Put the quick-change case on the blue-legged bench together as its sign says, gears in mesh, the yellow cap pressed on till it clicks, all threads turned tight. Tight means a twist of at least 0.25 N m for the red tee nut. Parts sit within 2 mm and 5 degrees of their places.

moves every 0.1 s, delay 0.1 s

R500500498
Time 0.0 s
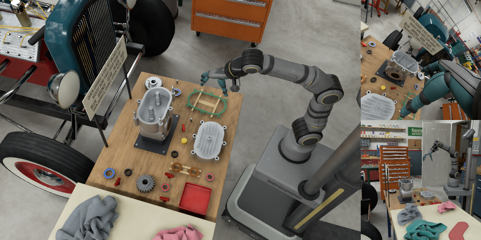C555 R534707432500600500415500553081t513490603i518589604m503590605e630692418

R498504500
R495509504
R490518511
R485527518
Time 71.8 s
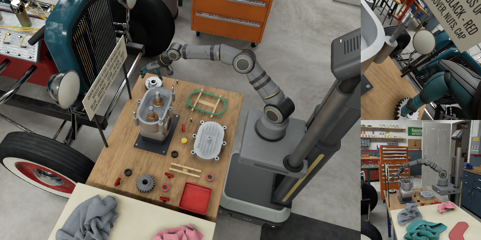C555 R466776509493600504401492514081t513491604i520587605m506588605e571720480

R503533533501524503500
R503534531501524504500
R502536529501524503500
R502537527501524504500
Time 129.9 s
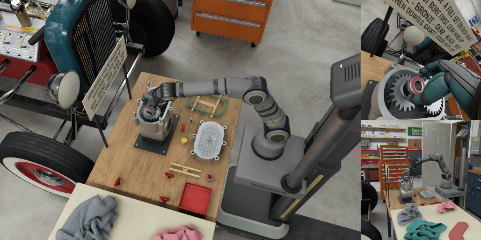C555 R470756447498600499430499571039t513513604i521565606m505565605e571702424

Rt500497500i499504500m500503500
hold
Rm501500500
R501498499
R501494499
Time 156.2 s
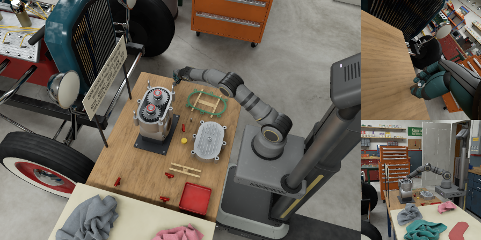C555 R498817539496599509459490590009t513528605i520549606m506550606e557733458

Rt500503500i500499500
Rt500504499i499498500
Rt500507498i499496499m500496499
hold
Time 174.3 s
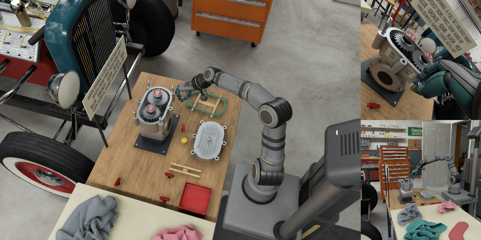C555 R504760462491600503404491527003t513533604i520547605m506549605e585698397

R474495474
R482503482
R492505490
R498504495500499501500t500504499m499496498
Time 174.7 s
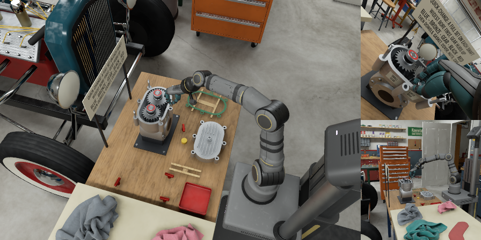C555 R493756453491600503404491527002t513533604i520547605m506549605e582697394

hold
hold
hold
hold
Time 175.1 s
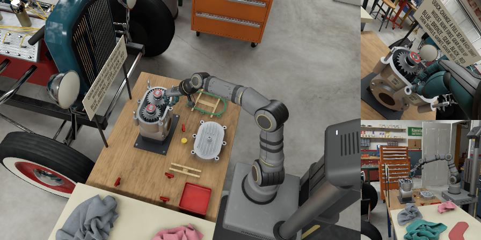C555 R492757452490599503404490527002t513532604i520547605m505548604e582697394

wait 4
R504502499499500500500
R504503499497500501500
R504504499496500501500
R503505499495500502500
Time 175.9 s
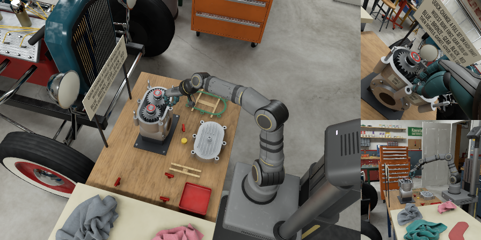C555 R492757452490600502404490527002t513532604i520547605m505548604e582697394

R503507499
R503509499
R503510499
R503509499
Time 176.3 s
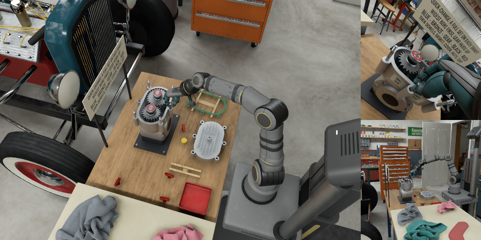C555 R492759452489599497404490527002t513532604i520547605m505548604e582697396

R502507499
hold
hold
Ri500497499m501498500
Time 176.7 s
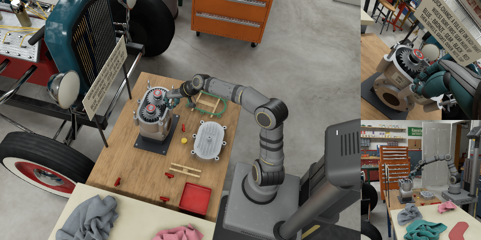C555 R492761452489599498404490527002t513532604i520546605m505548604e582698396

hold
hold
Rt500502499i499499499m500499499
Rt499500500i499500500m499500499
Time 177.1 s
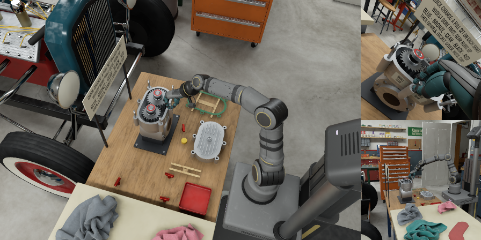C555 R492762452489599498404490527003t513532604i520546605m505548604e582698396

Rt500499500i500501500m499501499
Rt500498500i500502500m500502500
R503501500t500498500i500503500m500502500
Rt500497500i500503500m500503500
Rt500494500i500507500m500506501
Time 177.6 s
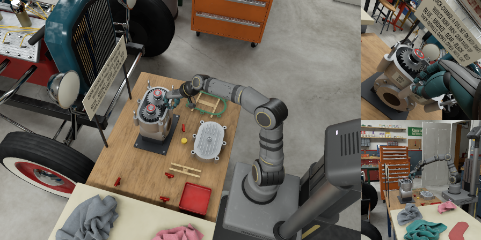C555 R492762452489599497404490527006t513530604i520548605m505550604e582698397

Rt500494500
Ri500504500m501503501
hold
R503498499t500494500i500505500m500504500
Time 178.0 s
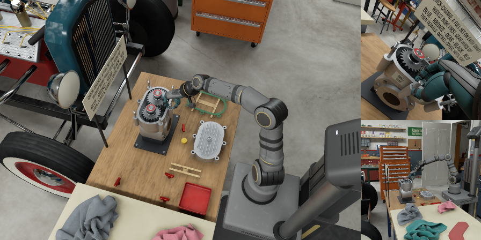C555 R492762452489599497404490527018t512525604i520555605m505555605e582698397

R503494499t500489500i500511500m500510500
R503489499t500489500i500511500m500511500
R502485499
R501484500
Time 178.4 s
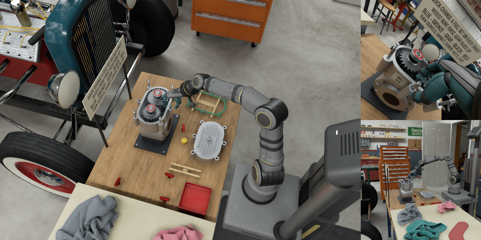C555 R492760452489599497404490527034t512516604i520563605m505563605e582697396

R498485500501500500500
R494489502502501499500
R489494503503501499500
R486498504503501499500
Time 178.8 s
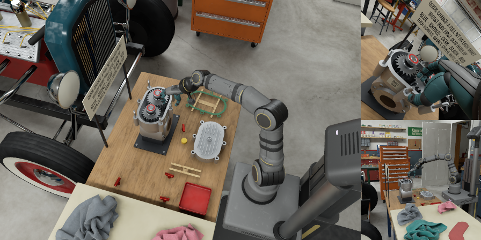C555 R491755453489599499404490527041t512513604i520566605m506567605e581698396

R486500504503500499500
R489501503503500499500
R495501501502500500500
R499504500
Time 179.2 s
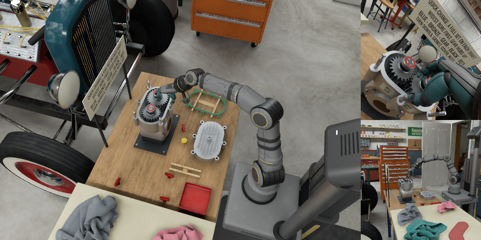C555 R486754454491600502404491527042t512513604i520566605m506567605e578699398

R502508500
R502514500
R502519500
R502521500
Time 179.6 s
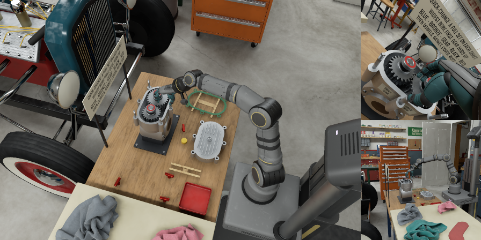C555 R485756454491600503404490528041t512513604i520566605m506567605e578699398

R502523501t500499501
R502522501
Rt500499501
R501518500
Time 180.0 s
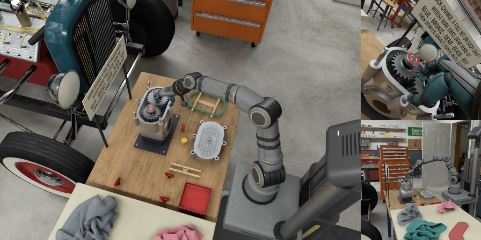C555 R485759454491600503404490528041t513513604i520566605m506567605e577700399

Rt500497501
hold
hold
R501513500t501496502
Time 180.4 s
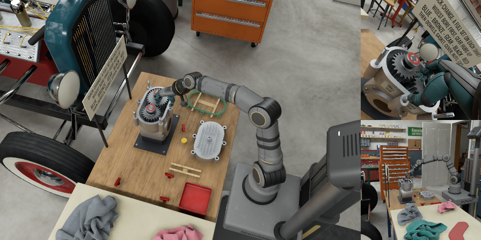C555 R485760454492600503404492528041t512513604i520566605m506567605e577700399

R502508500
R502500500
R503493499
R503488499t501496501
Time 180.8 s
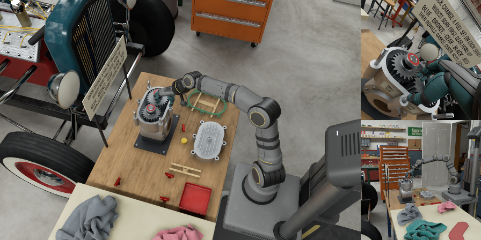C555 R485759454492600502404492528041t513513605i520566605m506567605e577700399

R503485499
R503489499t500501499
Rt500502499
Rt499502499
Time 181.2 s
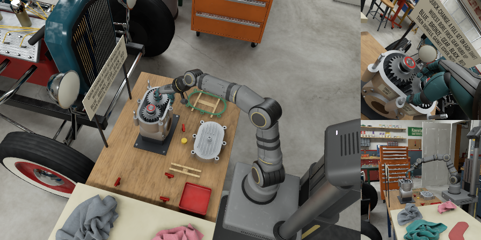C555 R485755454491600503404490528044t513510605i520566605m506567605e578699398

hold
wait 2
Rt500498500i499504501m500496499
Rt500491501i497511502m499485491
Rt500484500i495518500m499474476
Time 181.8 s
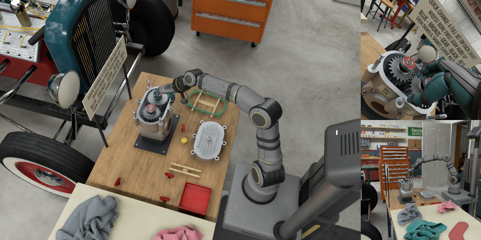C555 R485755454491600503404490528043t512511605i520569606m505565604e578699398

Rt500481499i494518498m500474464
Rt500486498m501486469
Rm501495480
Rm500499492
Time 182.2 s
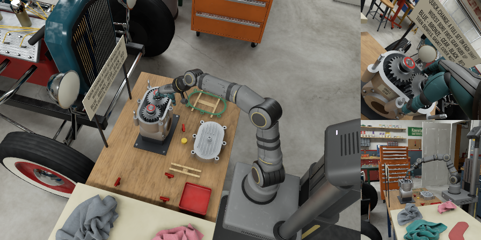C555 R485755454491600503404490528058t512492604i514588604m505538568e578699398

Rm500499496
R503501500t500502501i499497501
R505499503500502500500t500507501i499492499
R509497508499505500500t501510498i500488494
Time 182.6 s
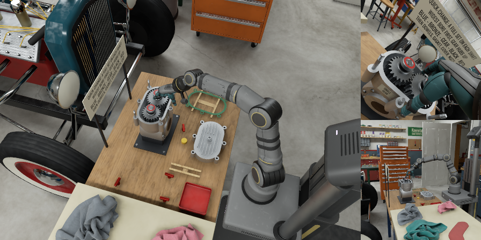C555 R485755454491600503404490528058t512491604i513586605m505537563e578699398

R514493515499510501500t500511493i500488489
R520490521499514501500i500490487
R526490528498518502500i500492491
R530492532498521502500t496498492i500497496
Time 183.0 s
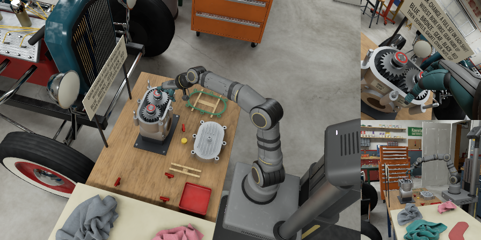C555 R489753460490600503408490539032t518509603i513570594m505537562e578698397

R534497535498523502500t498496490i500497499
R536503535498524502500t499499488
R537510533498524502500t499502493
R536516530497524502500t500504495i500499500
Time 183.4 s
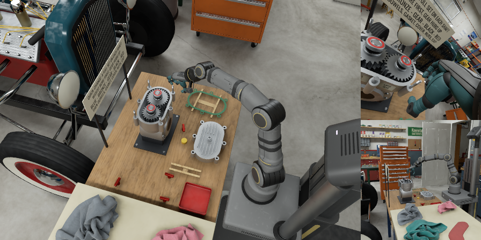C555 R501752473488599503424490564032t513507594i513566591m505537562e580698396

R535523527498523501500t500504497
R534528524498523501500t500503499
R533533520498523501500i501497499m500500499
R532536517498524502500t500502500i500500499m500499500
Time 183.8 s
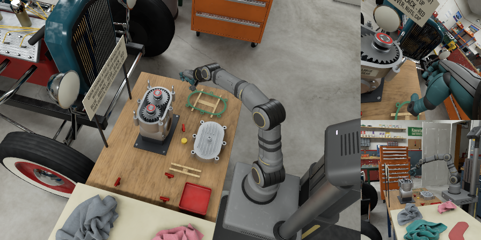C555 R512760482488599503445491583027t513511591i513565591m505537562e580698396

R530538514498524502500t500502499i500501500m500500501
R528541512498523502500m500500501
R526543510497523501500
R524545508497523501500
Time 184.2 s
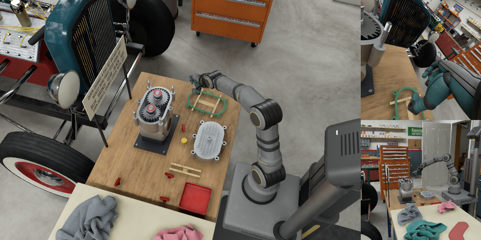C555 R520772486487599504466492594026t513513590i513566591m505536563e578698396

R522545506497524501500
R521546504498524502500
R519547502498524502500
R517548501498524502500
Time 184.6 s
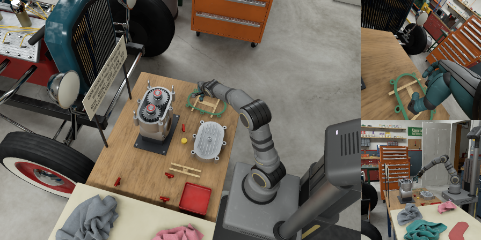C555 R527787488486599504493495600026t513513590i513566591m505536563e570701398

R515548499498524501500
R514548498498524501500
R511544497498522501500
R508540497499519501500
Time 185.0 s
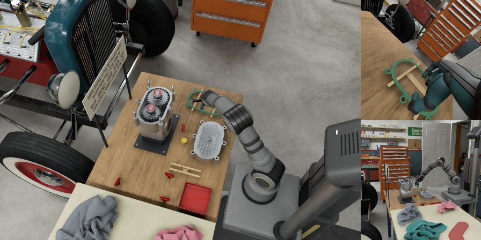C555 R531803488486599505520498598026t513513590i513566591m505536563e556709398

R505532498499515501500
R504523498499511501500
R503513499
R502506499
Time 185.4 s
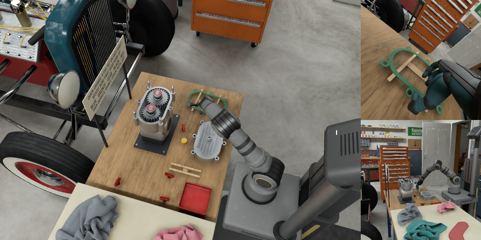C555 R533813488486599506537500593026t513513590i513566591m505536563e547717399

hold
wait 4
R500500500
hold
hold
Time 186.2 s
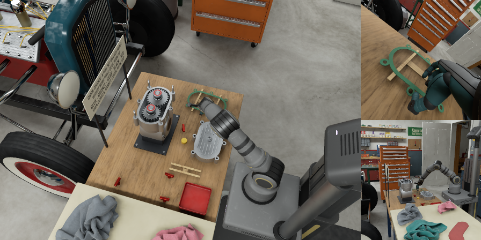C555 R533814487486599506538500593026t513513590i513566591m505536563e546718399

hold
hold
R501505499
R502509499
R502515499
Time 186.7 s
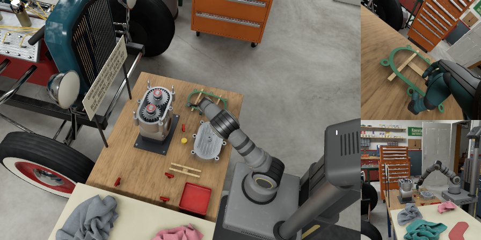C555 R532815487486599506538500593026t513513590i513566591m505536563e545719399

R502518499
R501519499
R501516499
hold
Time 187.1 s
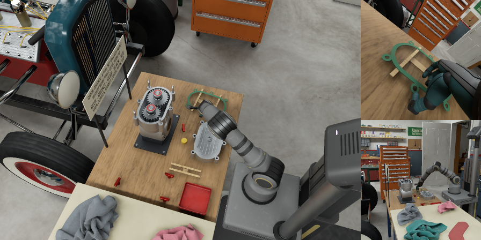C555 R533820487486599506538500593026t513513590i513566591m505536563e544721400

hold
hold
R501501500t500502500i500497500
Rt501507500i501492500
Rt502509500i501493500
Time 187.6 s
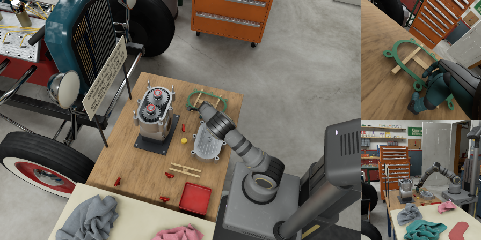C555 R533822487486599506538500593025t513513590i513566591m505536563e543723401

Rt500501500i500499500m500500498
Rt500497500i500499500m500500499
Rt500501500i500495500
Ri501495500m500500501
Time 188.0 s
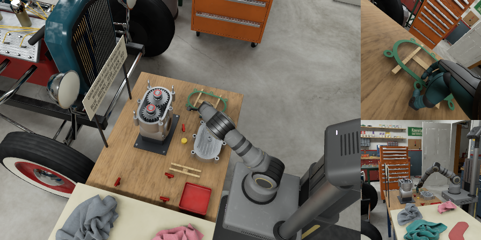C555 R533822487486599506538500593018t514518590i514561591m505537562e543723401

Ri501495500
Ri500499500
Ri500498499m500500499
Rm500500498
Rt500502499i500497499m500500497
